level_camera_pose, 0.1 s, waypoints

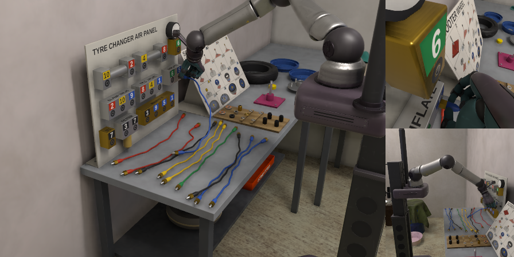R -37 624 1710, -48 87 10, 50 17 85, 2, tips 17 35 107, 19 57 108, 6 45 62, -10 42 56, -22 41 51. Base. Camera 1616, 0 45 89, 100 -1 0
R491656678452587510550517585002t500500500i500500500m500500500r500500500l500500500 B500500500

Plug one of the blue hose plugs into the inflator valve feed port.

R491656677451587510549517585000t502520486i504480486m500499501r500499501l501499501
